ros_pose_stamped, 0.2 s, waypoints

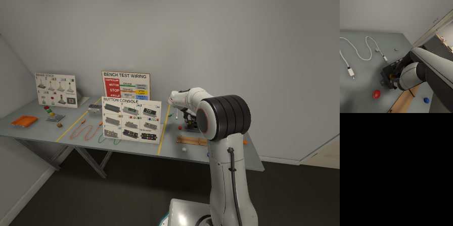R 679 103 934, 1 0 -100, 49 -87 1, 6, tips 20 46 177, 22 83 178, 10 63 98, -14 59 88, -31 58 79. Base. Head 8 41. Camera 25 169 1578, 75 11 -66, 14 -99 0
pose: {position: {x: 0.6787, y: 0.1034, z: 0.9335}, orientation: {x: 0.967, y: 0.256, z: 0.003, w: 0.003}}
gripper: {position: 0.0060}
thumb: {thumb_x: 0.0205, thumb_y: 0.0459, thumb_z: 0.1772}
index: {index_x: 0.0224, index_y: 0.0830, index_z: 0.1782}
middle: {middle_x: 0.0098, middle_y: 0.0634, middle_z: 0.0979}
ring: {ring_x: -0.0139, ring_y: 0.0591, ring_z: 0.0880}
little: {little_x: -0.0306, little_y: 0.0578, little_z: 0.0793}
base: {forward: 0.0000, left: 0.0000, turn_left: 0.000}
head: {pan: 0.141, tilt: 0.715}

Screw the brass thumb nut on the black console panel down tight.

pose: {position: {x: 0.6795, y: 0.1041, z: 0.9328}, orientation: {x: 0.967, y: 0.256, z: 0.003, w: 0.003}}
gripper: {position: 0.0131}
thumb: {thumb_x: 0.0225, thumb_y: 0.0399, thumb_z: 0.1772}
index: {index_x: 0.0224, index_y: 0.0880, index_z: 0.1782}
middle: {middle_x: 0.0097, middle_y: 0.0633, middle_z: 0.0974}
ring: {ring_x: -0.0140, ring_y: 0.0591, ring_z: 0.0883}
little: {little_x: -0.0307, little_y: 0.0577, little_z: 0.0786}
base: {forward: 0.0001, left: 0.0002, turn_left: 0.000}
head: {pan: 0.139, tilt: 0.715}
